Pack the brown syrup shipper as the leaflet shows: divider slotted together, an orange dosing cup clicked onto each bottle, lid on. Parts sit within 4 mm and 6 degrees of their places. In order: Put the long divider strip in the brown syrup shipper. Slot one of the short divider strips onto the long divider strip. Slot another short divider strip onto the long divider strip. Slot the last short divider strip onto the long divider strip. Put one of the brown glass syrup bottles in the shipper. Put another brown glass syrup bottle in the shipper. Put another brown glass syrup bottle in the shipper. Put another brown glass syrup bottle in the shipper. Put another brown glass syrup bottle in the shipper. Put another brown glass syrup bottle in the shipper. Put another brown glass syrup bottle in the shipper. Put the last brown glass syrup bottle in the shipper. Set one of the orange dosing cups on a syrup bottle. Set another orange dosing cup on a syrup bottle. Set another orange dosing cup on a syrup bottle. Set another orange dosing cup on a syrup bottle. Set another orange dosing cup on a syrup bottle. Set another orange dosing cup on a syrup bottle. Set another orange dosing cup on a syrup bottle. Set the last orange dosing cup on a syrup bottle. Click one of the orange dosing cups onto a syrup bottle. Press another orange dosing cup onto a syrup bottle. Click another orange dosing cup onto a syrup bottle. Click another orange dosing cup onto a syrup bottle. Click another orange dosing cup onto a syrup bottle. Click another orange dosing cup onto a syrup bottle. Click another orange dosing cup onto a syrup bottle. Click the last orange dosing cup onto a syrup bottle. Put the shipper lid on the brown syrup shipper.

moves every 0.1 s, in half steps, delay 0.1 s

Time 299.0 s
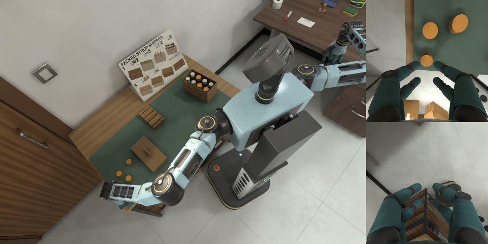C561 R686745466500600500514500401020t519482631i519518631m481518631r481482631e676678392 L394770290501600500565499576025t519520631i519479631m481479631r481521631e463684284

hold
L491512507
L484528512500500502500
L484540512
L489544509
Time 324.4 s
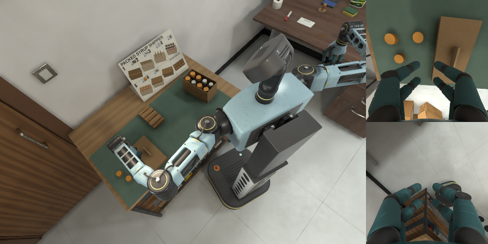C561 R686745466500600500514500401020t519482631i519518631m481518631r481482631e676679392 L401757334501600500565499576025t519521631i519479631m481479631r481521631e459684288

L445542407
L455544424
L470540450
L483532472
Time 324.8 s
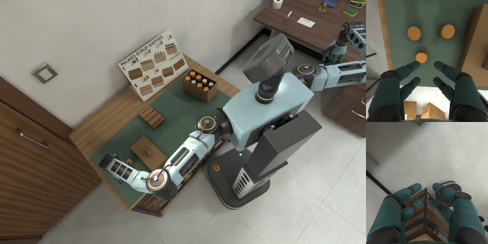C561 R686745466500600500514500401020t519482631i519518631m481518631r481482631e676678392 L391765318501600500565499576025t519521631i519479631m481479631r481521631e458685289

L491518489
L496508498
hold
hold
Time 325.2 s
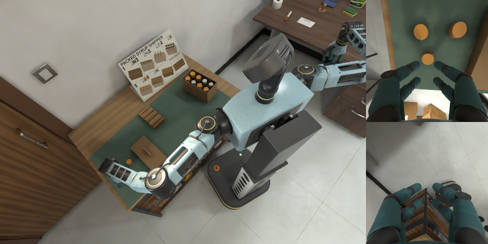C561 R686745466500600500514500401020t519482631i519518631m481518631r481482631e676678392 L390768315500600500565500576025t519521631i519479631m481479631r481521631e456686290

hold
hold
L502500502
L503500504
hold
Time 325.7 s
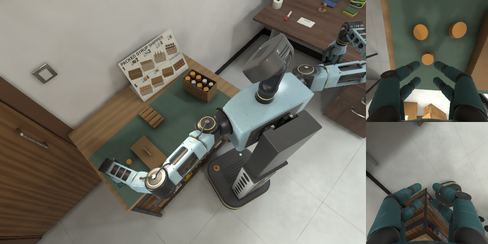C561 R686745466500600500514500401020t519482631i519518631m481518631r481482631e676678392 L390768315500600500565500576025t519521631i519479631m481479631r481521631e456686290

L502500502
hold
hold
L491518507
L484536512
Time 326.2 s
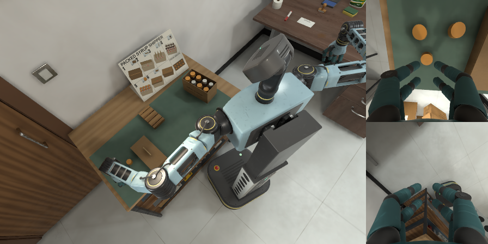C561 R686745466500600500514500401020t519482631i519518631m481518631r481482631e676678392 L390768316500600500565500576025t519521631i519479631m481479631r481521631e456686290

L484550512500500498500e475518527
L489552509
L496544503
L500532500t500495500i500505500m500505500r500495500
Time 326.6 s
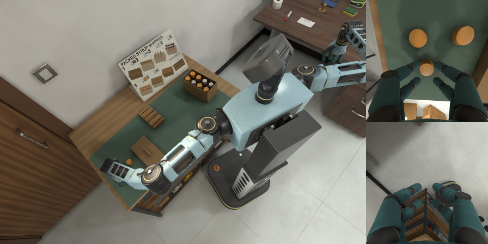C561 R686745466500600500514500401020t519482631i519518631m481518631r481482631e676679392 L387777318501600500565499576025t519521631i519479631m481479631r481521631e452688294

L502518498
L502508500t500495500i500505500m500505500r500495500
Lt500495500i500505500m500505500r500495500
Lt500495500i500505500m500505500r500495500
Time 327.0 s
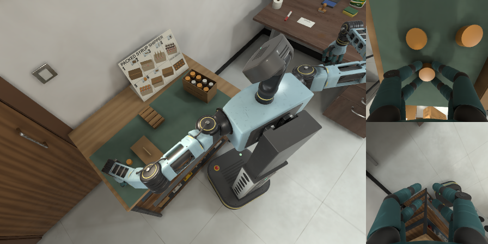C561 R686745466500600500514500401020t519482631i519518631m481518631r481482631e676679392 L388781318501600500565499576016t519516631i519484631m481484631r481516631e450689296

L500500500t499500500i500505500m500500499r500495500
Lt500498499i500504499m500504499r500497499
Lt500495498i500508497m500509497r500492497
Lt500493497i500509495m500511496r500491495
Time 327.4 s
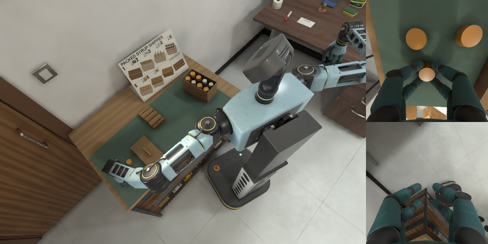C561 R686745466500600500514500401020t519482631i519518631m481518631r481482631e676679392 L388781318501600500565500576012t519515631i519486632m481484631r481514632e450689296

Li500509496r500491496
L502496500
L505476507
L514454518
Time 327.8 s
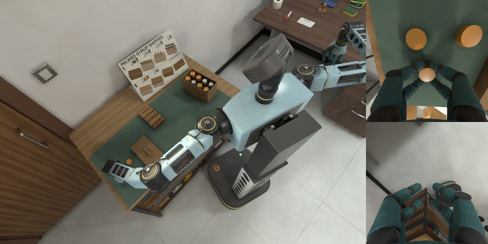C561 R686745466500600500514500401020t519482631i519518631m481518631r481482631e676679392 L388780318501600500565500576008t519512630i519488630m481488630r481513630e450689296

L533440544
L554438569e528486471
L568446589e525490477
L573454597
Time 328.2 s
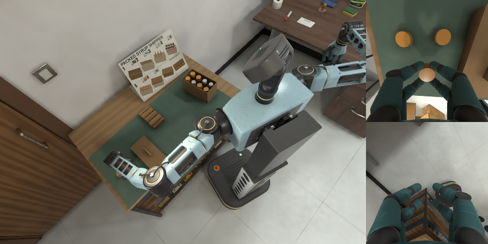C561 R686745466500600500514500401020t519482631i519518631m481518631r481482631e676679391 L394770327500600500565500576008t519512630i519488630m481488630r481513630e454686291

L574462602
L576466602
L576470602e491500507
L578472602e484506514
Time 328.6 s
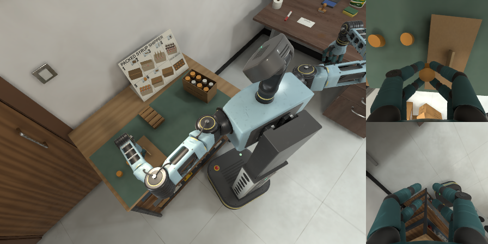C561 R686745466500600500514500401020t519482631i519518631m481518631r481482631e676678392 L408763345500600500565500576008t519512630i519488630m481488630r481513630e456685290

L578474604
L578474604
L578476604
L578478604
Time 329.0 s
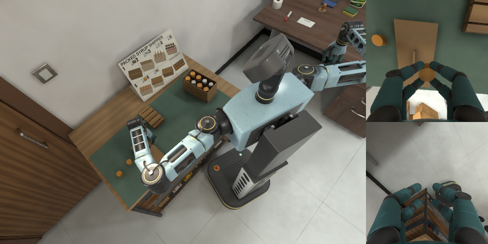C561 R686745466500600500514500401020t519482631i519518631m481518631r481482631e676678392 L422758363500600500565500576008t519512630i519488630m481488630r481513630e452685294

L578478604
L578480602
L578480602
L578480602
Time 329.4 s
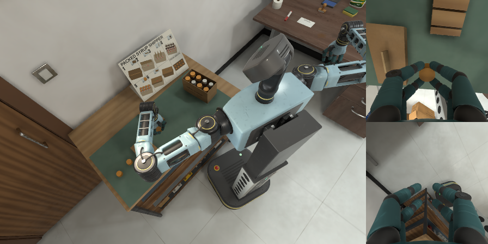C561 R686745466500600500514500401020t519482631i519518631m481518631r481482631e676678392 L438754384500600499565500576008t519512630i519488630m481488630r481513630e442686309

L576482602
L576482602502500500500
L579482600e472500617
L579482600e481498623
